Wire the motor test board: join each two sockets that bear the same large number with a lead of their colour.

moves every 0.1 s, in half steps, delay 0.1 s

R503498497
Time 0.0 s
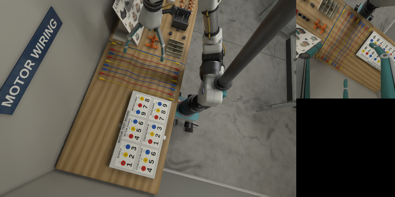C574 R512631345500600500481500402175t500404700i583548700m417548700e574595399

R503486497t500506500i495497500m505497500
R503468497t500512500i490494500m510494500
R503462497t500512500i490494500m510494500
R503472497t500511500i491495500m509495500
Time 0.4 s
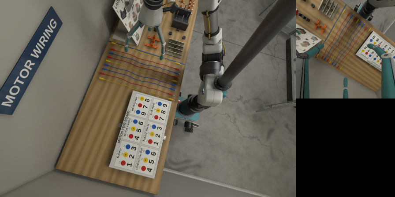C574 R513626345500600500481500402154t500417700i572542700m428542700e573594398

Rt500511500i490495500m510495500
Rt500511500i490495500m509495500
Rt500511500i491495500m509495500
Rt500511500i491494500m509494500
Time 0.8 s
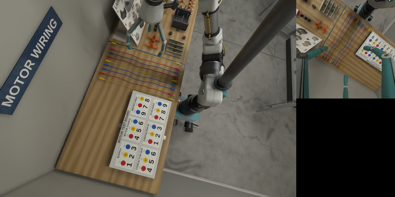C574 R512626345500600500481500402130t500429700i562536700m438536700e573594397

Rt500511500i491494500m509494500
Rt500511500i490494500m510494500
R503496495t500511500i490495500m510495500
Rt500511500i490494500m510495500
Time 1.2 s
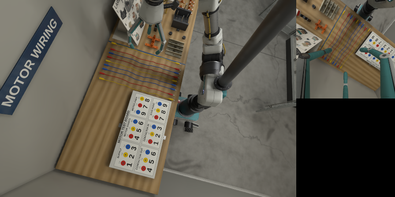C574 R512626345500600500481500402101t500444700i550529700m450529700e573594397

Rt500511500i490494500m510494500
Rt500512500i490494500m510494500
Rt500512500i490494500m510494500
Rt500512500i490494500m510494500
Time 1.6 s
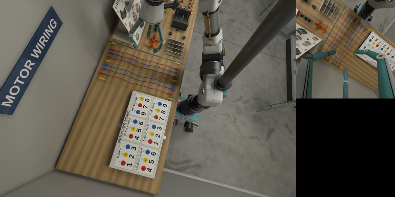C574 R513625345500600500481500402072t500459700i537521700m462522700e573593397

Rt500512500i489494500m511494500
R505492497t500513500i489494500m511494500
R505484497t500513500i489494500m511494500e496494501
R507470495502500502500t500512500i489494500m511493500e498486500
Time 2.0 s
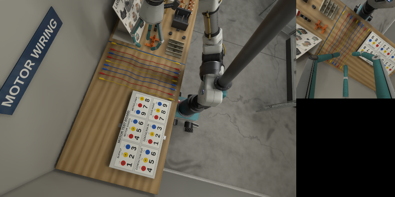C574 R513624345500600500481500402040t500476700i524514700m476514700e573593396

R509460496t500506500i490494500m510494500e500474498
R509450496t500504500i495497500m505497500e504464493
R505444497t500504499i496498499m504498499e509454488
R503436497t500501500i499499500m501499500e513448480
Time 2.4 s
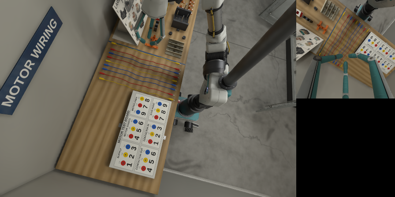C574 R514616345499600500481500402021t500484700i515509700m485509700e575587395

R503430495e511446476
R503434497e511448478
R501440496e510448482
R502442498e512448484
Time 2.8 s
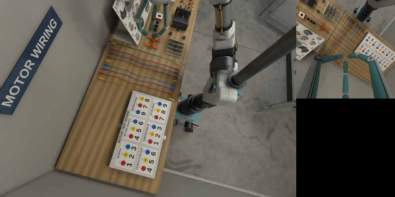C574 R514605345500600500481500402020t500484700i514508700m486508700e577577391

R500442498e512448484
R500442498e510448484
R501444496e509450486
R501444496e507450485
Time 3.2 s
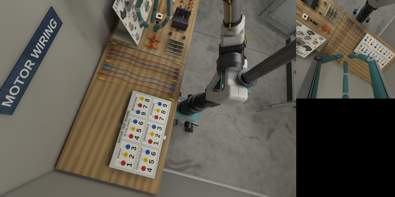C574 R514595345500600500481500402020t500484700i514508700m486508700e579567387

R501442496e507448485
R500446498e507448487
R500446498e505450487
R500450498e505452489
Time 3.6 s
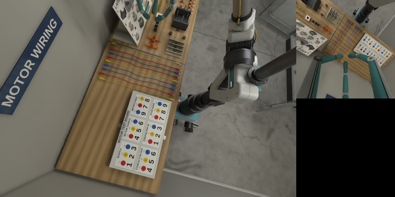C574 R514586345500600500481500402020t500484700i514508700m486508700e581558384

R498448498e503454486
R499448496e502454490
R501448496e502452490
R500448498500500500500e502452492
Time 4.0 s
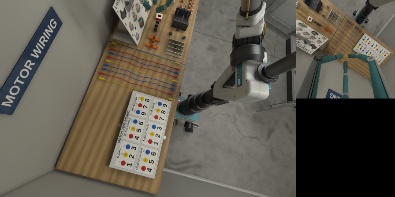C574 R513576345500600500481500402020t500484700i514508700m486508700e582549382

R500448498e502452492
R500446498e500452490
R501450496e500452492
R501450496e500452492
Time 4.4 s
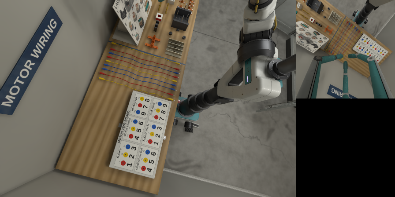C574 R513568345500600500481500402020t500484700i514508700m486508700e583540380

R501448496500500500500e500452492
R500448498e499452496
R500448498e498452498
R500454498e500452502
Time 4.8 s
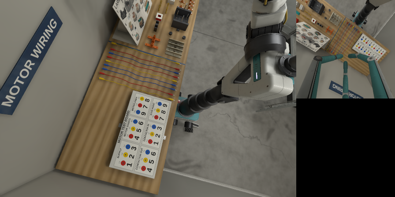C574 R513560345500600500481500402020t500484700i514508700m486508700e583532379

R501460496e501452504
R501470496e501462506
R501478496500500500500e499476504
hold
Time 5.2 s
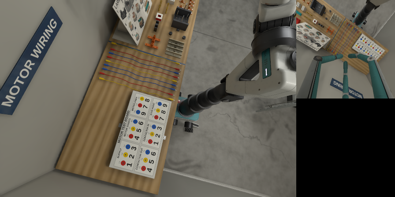C574 R513554345500600500481500402020t500484700i514508700m486508700e584524380

hold
hold
hold
B500501500
B499507501
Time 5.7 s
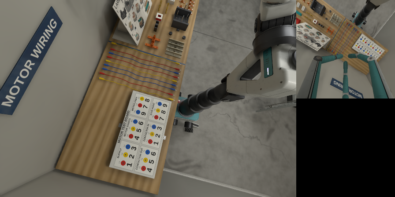C574 R512554345500600500481500402020t500484700i514508700m486508700e583524379

B497518504
B496530506
B494541508
B493551510
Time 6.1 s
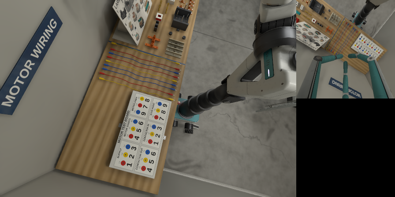C574 R512554338500600499482499402020t500484700i514508700m486508700e581524366

R500498482 B491558512
B491564513
B490567514
B489569514
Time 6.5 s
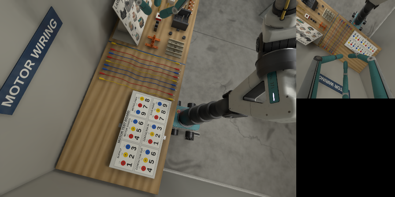C574 R510554305500600500486500401020t500484700i514508700m486508700e578524338

B489568514
B490567514
B491563513
B491558512
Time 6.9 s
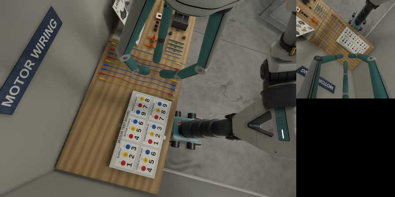C574 R510554268500600500490500400020t500484700i514508700m486508700e577524309

B492551510
B494542509
B495531507
B497519504
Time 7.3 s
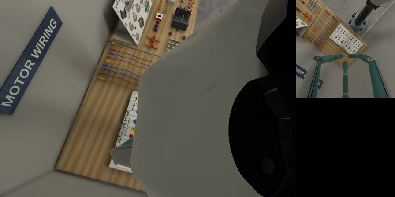C574 R510554247500600501493501400020t500484700i514508700m486508700e577524291

B499508501
hold
hold
hold
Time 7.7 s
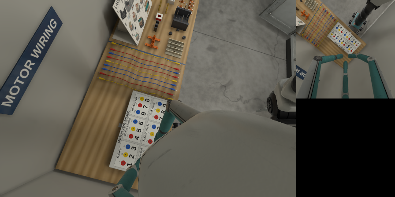C574 R510554245500600500493500400020t500484700i514508700m486508700e577524290

hold
hold
hold
hold
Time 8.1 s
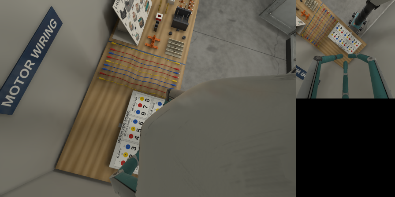C574 R510554246500600500493500400020t500484700i514508700m486508700e577524288

hold
hold
hold
R503498497
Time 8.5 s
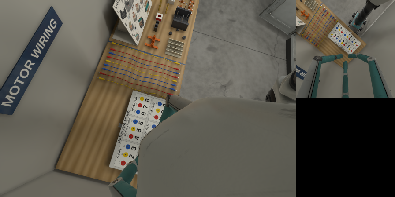C574 R510554245500600500493500400020t500484700i514508700m486508700e577524288

R501500494498498502500
R498504489496496501500
R495508485491492502500
R490510479485488503500
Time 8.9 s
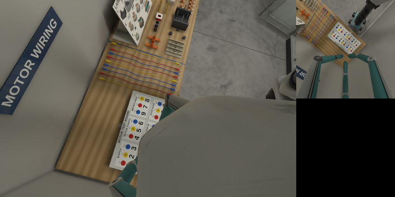C574 R510555244500600499494499400020t500484700i514508700m486508700e576524289

R486512472478482505500
R483514466474480507500e494512536
R482514459469478510500e495514542
R484512451465476511500e495516548
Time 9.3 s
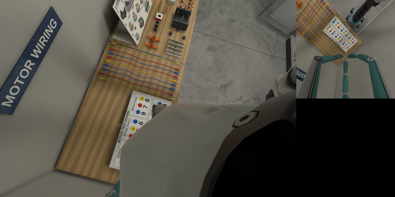C574 R506557238497599484507484402020t500484700i514508700m486508700e575526294

R486506444458474513500e494524556
R487500440452474514500e492528562
R487492438447474517500e493532568
R492480435443476518500e496536575
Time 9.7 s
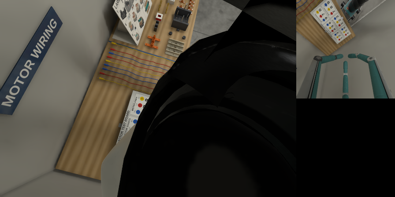C574 R503558226494590458524460411020t500484700i514508700m486508700e575530304

R496464436438480521500e497540579
R499448440434484522500e500544584
R501434451429488523500e503548587
R500420463427494523500e507554590
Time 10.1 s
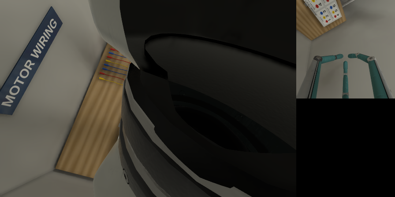C574 R501551215490571430538438431020t500484700i514508700m486508700e575536317

R500408480425500522500e511558590
R498396498425508522500e515562591
R494392519428516521500e522566593
R490394543428524519500e527570592
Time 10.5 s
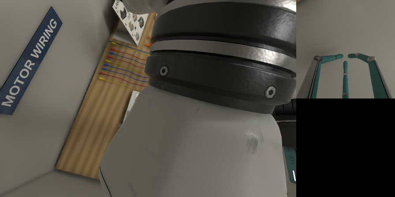C574 R500530212480528406548419466020t500484700i514508700m486508700e578546332

R485400566433530516500e533572589
R481414588436538510500e540576589
R479428604442544503500e545576584
R482448609448546497500e547574576
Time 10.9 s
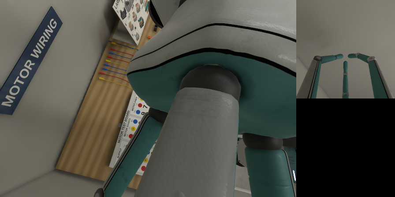C574 R496513223463494407550415486020t500484700i514508700m486508700e585557347

R487468604456546488500
R491492594461546481500
R495516587469548475500e544554549
R498546584476548468500e545552545
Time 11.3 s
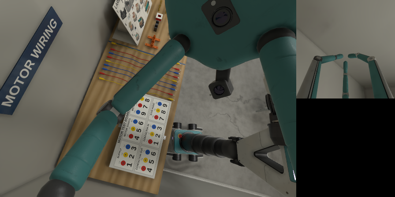C574 R492507243439475425541409497020t500484700i514508700m486508700e593567357

R486582571489544459500e536540533
R460620542501536451500e511526515
R437650508514526446500e486510497
R435670479523514442500e467502482
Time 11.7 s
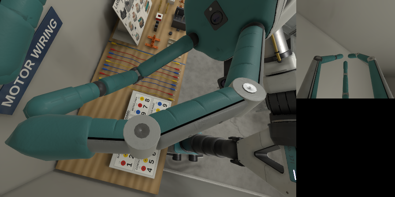C574 R487523256418488444517402496020t500484700i514508700m486508700e595572360

R452684467532506439500e466498480
R481702473540502439500e471502483
R508728512552502440500e488514497
R534748561566500443500e509536516
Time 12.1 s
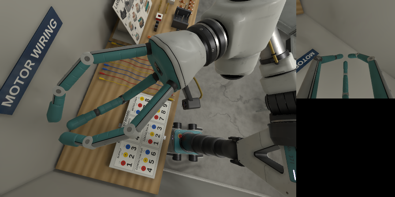C574 R479564253420533451478406473020t500484700i514508700m486508700e589572356

R558748601572496444500e525548528
R585732617571488446500e536550533
R604708613569480448500e540542531
R618684604563474448500e539536527
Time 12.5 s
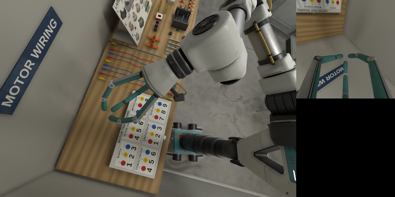C574 R490604270436569467457431442020t500484700i514508700m486508700e595581362

R625660591556470449500e534532522
R627634582548468449500e533528520
R623612572541468452500e529526517
R619590565534468456500e530522515
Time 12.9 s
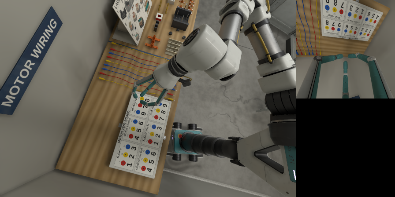C574 R513633288464592483455467417020t500484700i514508700m486508700e601586365

R608572557529470459500e526522514
R596554548522472464500
R582542539517476469500
R565530531513480476500
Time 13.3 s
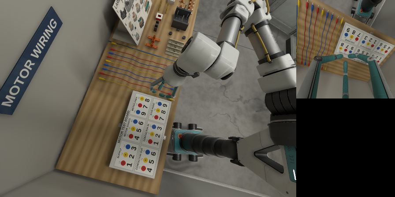C574 R533646299489599495466491406020t500484700i514508700m486508700e605589367

R551520521510484482500
R534510512507490487500
R518504504
R508500500
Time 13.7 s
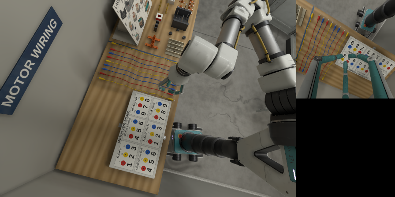C574 R542650303499600499474499403020t500484700i514508700m486508700e606590368

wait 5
R501496496
hold
hold
hold
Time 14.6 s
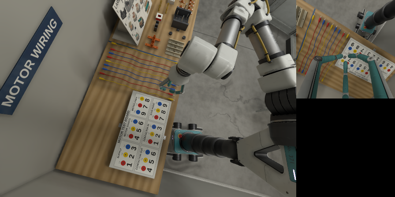C574 R542650303500600500474500403020t500484700i514508700m486508700e606590368

R506510501502502500500
R511526505504506499500
R519544508511522496500
R520552511520538492500
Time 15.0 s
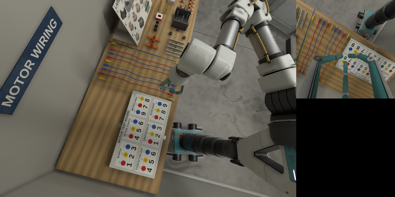C574 R544654304501600502470502405020t500484700i514508700m486508700e606591368

R520558511527556488500
R517558508533568483500
R512556509534574477500
R510554508533576472500
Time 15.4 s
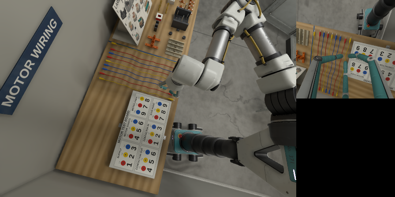C574 R547664307514598517439522424020t500484700i514508700m486508700e597593364

R510554510529576470500
R510556512526576467500e449516472
R509556514520578466500e457518472
R507558516516578463500
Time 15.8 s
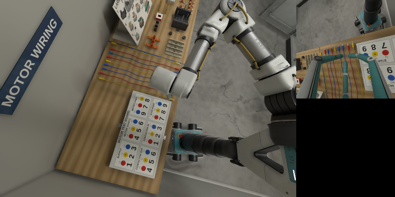C574 R550674310542589519419546462020t500484700i514508700m486508700e586596359

R507558516513576462500
R506562518507576461500
R508566518502576462500
R510574519498572463500
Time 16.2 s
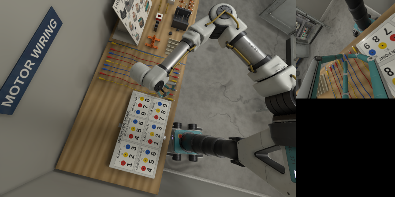C574 R553684312566575497425566502020t500484700i514508700m486508700e582602356

R511586517496556470500
R510594512496538481500
R507582506498520491500e488538487
R506560501
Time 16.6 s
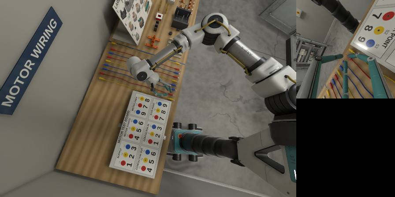C574 R555698313573564476439577520020t500484700i514508700m486508700e581611354

R502532498
hold
R502502498
hold
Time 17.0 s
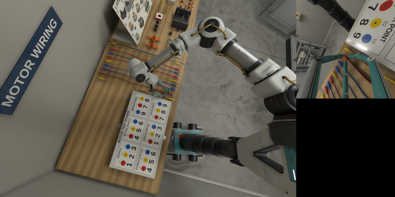C574 R555703313573564476439577520020t500484700i514508700m486508700e580612353

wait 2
R504500499
R508504500
R514510503
R520516504500502500500
R521522505
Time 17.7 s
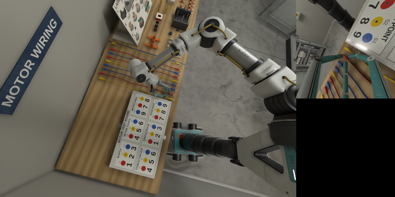C574 R556704313573564476439577520020t500484700i514508700m486508700e581612354

R520524502
R514520501502502500500
R511514498
hold
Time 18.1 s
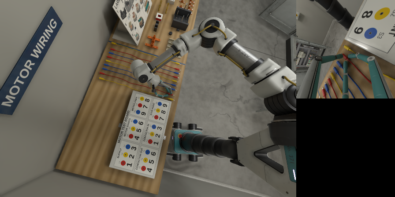C574 R559708314573564475439577521019t500484700i514507700m486507700e583614355

Ri500502500
Rm500503500
Ri501504501
Ri501504501m500504501
Rt500496500i487495497m514494497
Ri478490491m522490491
